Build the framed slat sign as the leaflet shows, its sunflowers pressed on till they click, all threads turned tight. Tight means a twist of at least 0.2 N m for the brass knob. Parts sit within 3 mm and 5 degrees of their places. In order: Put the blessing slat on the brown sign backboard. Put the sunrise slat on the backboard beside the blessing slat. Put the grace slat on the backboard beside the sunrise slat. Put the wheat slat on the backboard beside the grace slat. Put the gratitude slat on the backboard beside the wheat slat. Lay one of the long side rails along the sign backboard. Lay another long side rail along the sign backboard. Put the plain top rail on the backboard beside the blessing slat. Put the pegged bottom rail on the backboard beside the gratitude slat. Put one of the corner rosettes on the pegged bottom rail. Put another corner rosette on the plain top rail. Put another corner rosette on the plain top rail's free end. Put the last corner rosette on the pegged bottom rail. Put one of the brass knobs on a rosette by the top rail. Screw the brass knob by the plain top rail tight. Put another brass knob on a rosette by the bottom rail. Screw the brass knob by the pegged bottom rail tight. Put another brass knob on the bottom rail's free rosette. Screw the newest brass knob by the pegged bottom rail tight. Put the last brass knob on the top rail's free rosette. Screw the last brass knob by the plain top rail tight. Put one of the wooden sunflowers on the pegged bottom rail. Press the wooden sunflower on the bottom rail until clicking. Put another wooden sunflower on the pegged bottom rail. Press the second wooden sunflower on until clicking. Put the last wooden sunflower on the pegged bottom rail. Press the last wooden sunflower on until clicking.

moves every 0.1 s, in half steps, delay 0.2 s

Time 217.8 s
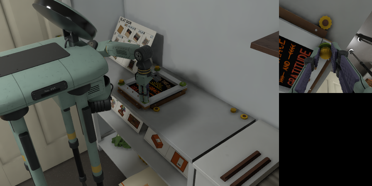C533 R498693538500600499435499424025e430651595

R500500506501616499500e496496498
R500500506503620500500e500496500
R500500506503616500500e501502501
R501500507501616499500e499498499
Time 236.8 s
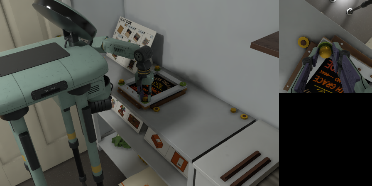C533 R498694538500600500402500519031e424640590

R501500501500390500500e504508504
R500500500500388500500e501502501
R500500500500390500500e499498499
R500500500500392500500e496492496
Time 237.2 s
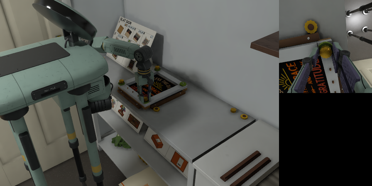C533 R498694539500600500418500443031e424641590

R500500500500388500500e500500500
R500500500500390500500e500502503
R500500500500390500500e499498499
R500500500500390500500e496492496
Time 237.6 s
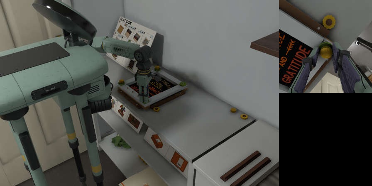C533 R498694538500600500482500402031e424641590

R500500500500390500500e500500500
R500500500500398500500e508516509
R500500500500432500500e508518509
R500500500500482500486
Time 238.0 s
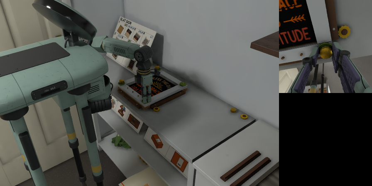C533 R498694538500600500557500418031e424641590

R500500500500542500500
R500500500500588500500
R499500501500614500500e530556524
R499500501500620500500e511522509
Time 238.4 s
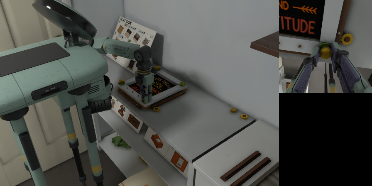C533 R498694538501600500557500418026e427648593

R499500501500618500500e501504501
R499500501500618500500e503504500
R497500503500618500500e501502499
R498500504500620500500e500498497
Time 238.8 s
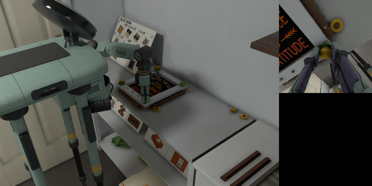C533 R498694538501600499478499402025e430651595

R498500504501618499500e501502499
R498500504501618499500e506506500
R498500504501616499500e500502500
R500500506501618499500e493490496
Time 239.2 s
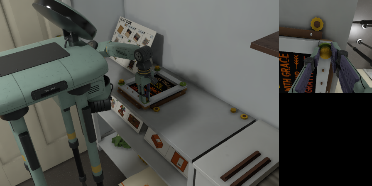C533 R498694538500600499413500451025e430652595

R500500506501616499500e493490496
R500500506501618499500e499498499
R501500504501616499500e503506503
R501500504501618499500e499500501
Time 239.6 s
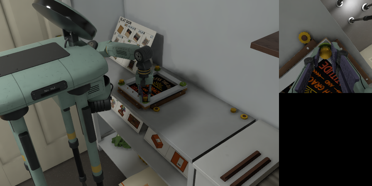C533 R498694538500600499405500531025e430651595

R501500504500618497500e497502500
R501500504500618497500e492494497
R500500503501620499500e501504501
R500500503501610499500
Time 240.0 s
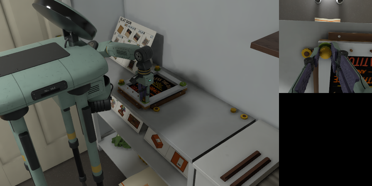C533 R498694538500600499459501591026e429652595

R500500503501574499500
hold
hold
hold
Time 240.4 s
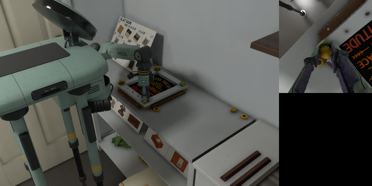C533 R498694538500600499519501598025e432657596

R501502504501512501490
R500502503501520501500e506506503
R501500504503516500500
R500500503501508499500
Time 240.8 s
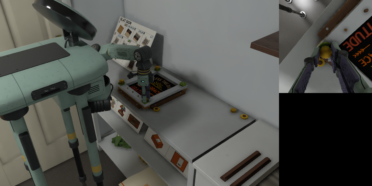C533 R498694538500600499524501597025e433658597

hold
hold
hold
hold
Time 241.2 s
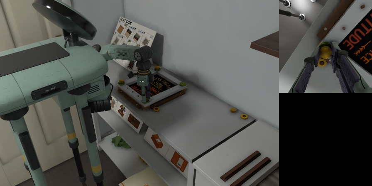C533 R498694538500600499529501596025e433658597

R500500500500500500500
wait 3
R500500500500500500510
R500500500500500500507
hold
hold
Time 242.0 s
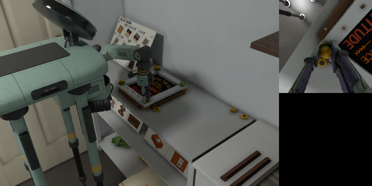C533 R498694538500600499529501596031e433658597

R503494500
R510476502501496499500
R528466501501490499505
R561474498500478500500
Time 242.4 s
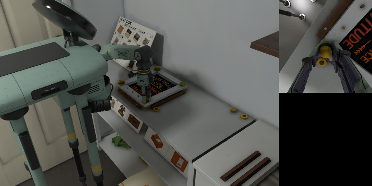C533 R499692538501600499528501596032e434657597

R588490494499466499500
R605500492499460496500
R605502492497460494500e568462482
R606504493499462493500
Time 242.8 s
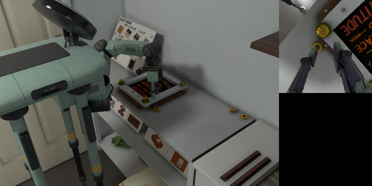C533 R515689538502600499508501600037e446649595

R606504493500460494500
R606506493500460494500
R608506492500460494500
R608506492500460492500e583506474
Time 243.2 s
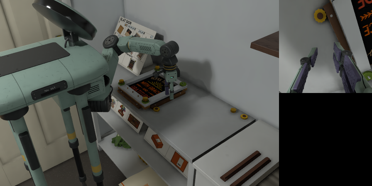C533 R536690537504600499480502598037e462642590

R608504489502460493500e587516473
R608506489502460493500
R607506488502458493500
R607506488502458493500
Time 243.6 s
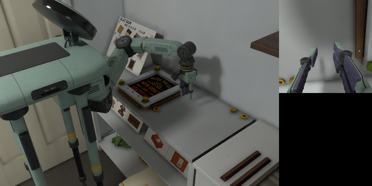C533 R558691535507600501454502589037e480643584

R605506486502460493500
R608506484503460494500
R605506478503460494500
R601504474503460494500
